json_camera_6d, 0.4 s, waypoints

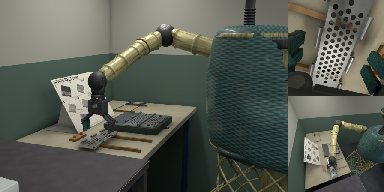R -208 161 1552, 0 98 17, -94 -6 34, 112. Base. Camera 1348, 0 -98 -18
{"arm": {"position": [-0.208, 0.161, 1.552], "rotation": [-0.346, 0.162, -0.924, -0.938, -0.062, 0.341], "gripper": 0.112}, "base": [0.000, 0.000, 0.000]}

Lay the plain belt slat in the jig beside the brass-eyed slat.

{"arm": {"position": [-0.209, 0.181, 1.557], "rotation": [-0.346, 0.170, -0.923, -0.938, -0.065, 0.340], "gripper": 0.112}, "base": [0.000, 0.000, 0.000]}
